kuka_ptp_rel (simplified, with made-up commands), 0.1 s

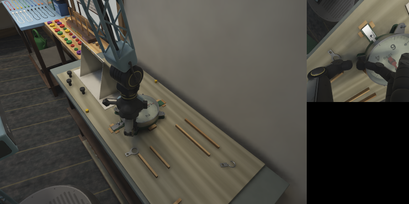R joints 23 39 10 129 -23 12 -38, 541 -111 76, 3 2 -100, 70 71 4, 32, tips 0 -26 158, 30 122 160, 0 29 161, -30 124 158. Torso joints 633. Camera 268 -574 722, 46 56 -69, 78 -63 1

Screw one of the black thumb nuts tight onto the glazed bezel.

PTP_REL {A1 0.58, A2 0.15, A3 0.17, A4 -0.33, A5 -0.12, A6 0.22, A7 -0.36}
GRIP(16.7)
SET_middle({middle_x 0.0, middle_y -1.7, middle_z 0.1})
SET_ring({ring_x 0.0, ring_y 1.1, ring_z -0.9})
